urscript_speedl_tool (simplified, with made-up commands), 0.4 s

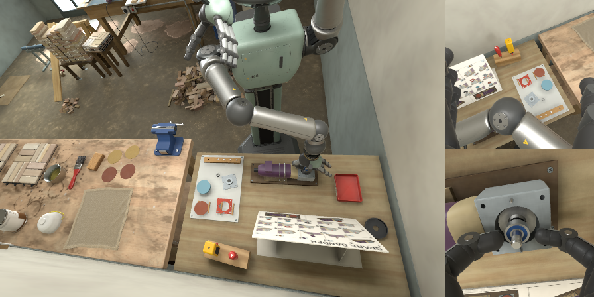R 195 1014 423, 0 100 1, 98 0 -21, 30, tips 0 -25 129, 23 97 134, 0 22 131, -23 98 133. L -122 380 507, -35 61 -71, -83 15 53, 126, tips 0 76 145, 23 -74 147, 0 -74 147, -23 -74 147. Base. Camera 1087, -18 85 49, 98 21 0

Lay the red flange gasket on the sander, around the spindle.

right: speedl(in_tool([-0.002, -0.004, -0.046, 0.00, 0.00, -0.01]), a=5)
right: rq_move(193)
right: set_thumb([0.000, 0.000, 0.000])
right: set_index([0.000, 0.003, -0.002])
right: set_middle([0.000, 0.000, 0.000])
right: set_ring([0.000, 0.003, -0.002])
left: speedl(in_tool([0.000, 0.000, 0.000, 0.00, 0.00, 0.00]), a=5)
left: rq_move(0)
left: set_thumb([0.000, 0.000, 0.000])
left: set_index([0.000, 0.000, 0.000])
left: set_middle([0.000, 0.000, 0.000])
left: set_ring([0.000, 0.000, 0.000])
set_base([0.000, 0.000, 0.000])
